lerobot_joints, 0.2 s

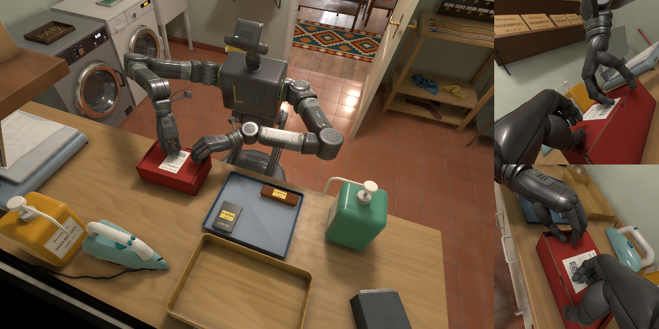R joints 126 53 -95 107 99 -70 21, 497 -176 96, -7 -5 -100, 81 58 -8, 45, tips 15 13 124, 21 70 124, 5 76 124, -12 81 121, -28 82 109. L joints 100 35 -87 118 16 -36 77, 532 -66 102, 49 -53 -69, -47 50 -72, 12, tips 14 -34 124, 20 -61 126, 4 -61 125, -12 -62 122, -28 -64 109. Torso joints 177. Base. Camera 1121 313 897, -61 -18 -77, -32 95 3
{"right_j1.pos": 125.7, "right_j2.pos": 53.0, "right_j3.pos": -95.1, "right_j4.pos": 107.5, "right_j5.pos": 98.6, "right_j6.pos": -69.8, "right_j7.pos": 20.9, "right_grip.pos": 47, "right_thumb_x.pos": 14.9, "right_thumb_y.pos": 13.0, "right_thumb_z.pos": 124.4, "right_index_x.pos": 21.1, "right_index_y.pos": 70.1, "right_index_z.pos": 124.2, "right_middle_x.pos": 4.6, "right_middle_y.pos": 75.8, "right_middle_z.pos": 123.6, "right_ring_x.pos": -12.3, "right_ring_y.pos": 81.0, "right_ring_z.pos": 121.4, "right_little_x.pos": -27.5, "right_little_y.pos": 82.3, "right_little_z.pos": 109.0, "left_j1.pos": 99.9, "left_j2.pos": 35.5, "left_j3.pos": -87.4, "left_j4.pos": 117.7, "left_j5.pos": 15.7, "left_j6.pos": -36.2, "left_j7.pos": 77.0, "left_grip.pos": 13, "left_thumb_x.pos": 13.8, "left_thumb_y.pos": -34.0, "left_thumb_z.pos": 124.3, "left_index_x.pos": 20.5, "left_index_y.pos": -60.9, "left_index_z.pos": 125.6, "left_middle_x.pos": 4.2, "left_middle_y.pos": -61.3, "left_middle_z.pos": 125.0, "left_ring_x.pos": -12.0, "left_ring_y.pos": -61.6, "left_ring_z.pos": 121.7, "left_little_x.pos": -27.7, "left_little_y.pos": -63.9, "left_little_z.pos": 109.1, "t1.pos": 177.1, "forward.pos": 0.0, "left.pos": 0.0, "turn_left.pos": 0.0}

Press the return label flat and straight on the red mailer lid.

{"right_j1.pos": 124.6, "right_j2.pos": 51.2, "right_j3.pos": -95.4, "right_j4.pos": 103.9, "right_j5.pos": 98.6, "right_j6.pos": -70.1, "right_j7.pos": 19.1, "right_grip.pos": 53, "right_thumb_x.pos": 14.8, "right_thumb_y.pos": 12.9, "right_thumb_z.pos": 124.4, "right_index_x.pos": 20.1, "right_index_y.pos": 77.1, "right_index_z.pos": 125.1, "right_middle_x.pos": 3.6, "right_middle_y.pos": 81.1, "right_middle_z.pos": 125.8, "right_ring_x.pos": -12.3, "right_ring_y.pos": 81.1, "right_ring_z.pos": 121.4, "right_little_x.pos": -27.5, "right_little_y.pos": 82.3, "right_little_z.pos": 109.0, "left_j1.pos": 99.6, "left_j2.pos": 35.4, "left_j3.pos": -87.6, "left_j4.pos": 117.5, "left_j5.pos": 15.5, "left_j6.pos": -36.3, "left_j7.pos": 77.0, "left_grip.pos": 31, "left_thumb_x.pos": 9.7, "left_thumb_y.pos": -16.0, "left_thumb_z.pos": 126.3, "left_index_x.pos": 20.5, "left_index_y.pos": -60.9, "left_index_z.pos": 125.6, "left_middle_x.pos": 4.3, "left_middle_y.pos": -60.7, "left_middle_z.pos": 125.2, "left_ring_x.pos": -12.0, "left_ring_y.pos": -61.7, "left_ring_z.pos": 121.7, "left_little_x.pos": -27.8, "left_little_y.pos": -64.4, "left_little_z.pos": 109.1, "t1.pos": 176.4, "forward.pos": 0.1, "left.pos": 0.1, "turn_left.pos": 0.0}
